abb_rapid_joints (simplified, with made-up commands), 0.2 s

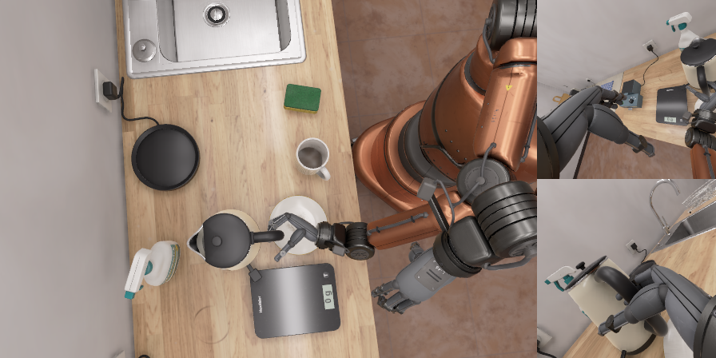R joints -29 105 -68 66 119 -46 58, 669 -293 134, 92 -39 0, -39 -92 -1, 32, tips 13 -11 103, 17 35 99, 4 34 90, -9 33 89. L joints -37 47 2 55 -43 63 46, 579 -105 431, 0 0 -100, -100 0 0, 81, tips 13 10 103, 18 -89 104, 3 -89 105, -11 -90 102. Torso joints 271. Camera 667 -303 1086, -11 -8 -99, -63 78 1
T_ROB_R: MoveAbsJ [-29.0,105.0,-67.8,66.2,119.0,-46.1,58.2], v10, fine, tool0;
T_ROB_R: g_MoveTo 32.4;
T_ROB_R: Set_thumb [12.8,-10.5,103.2];
T_ROB_R: Set_index [17.3,34.8,99.0];
T_ROB_R: Set_middle [4.4,34.2,89.9];
T_ROB_R: Set_ring [-8.7,32.7,89.5];
T_ROB_L: MoveAbsJ [-36.8,47.4,1.9,55.0,-42.8,62.9,46.3], v10, fine, tool0;
T_ROB_L: g_MoveTo 80.6;
T_ROB_L: Set_thumb [12.6,10.3,103.3];
T_ROB_L: Set_index [17.8,-89.0,104.3];
T_ROB_L: Set_middle [3.4,-89.5,105.3];
T_ROB_L: Set_ring [-10.6,-90.1,102.1];
Set_torso [270.6];

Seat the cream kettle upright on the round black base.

T_ROB_R: MoveAbsJ [-27.6,104.8,-67.9,64.2,118.8,-46.5,57.2], v40, fine, tool0;
T_ROB_R: g_MoveTo 25.0;
T_ROB_R: Set_thumb [12.5,-10.3,103.3];
T_ROB_R: Set_index [16.8,28.9,94.5];
T_ROB_R: Set_middle [2.4,24.2,77.9];
T_ROB_R: Set_ring [-6.7,22.7,77.5];
